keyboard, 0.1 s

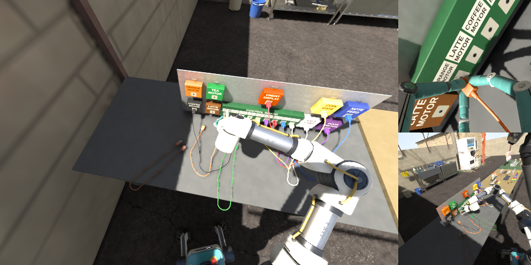R 143 670 447, 14 61 78, -11 79 -60, 9, tips 0 -5 198, 12 7 199, -13 7 199. Base. Camera 754, 0 89 46, 100 0 0

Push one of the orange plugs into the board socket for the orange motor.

> w1 x3
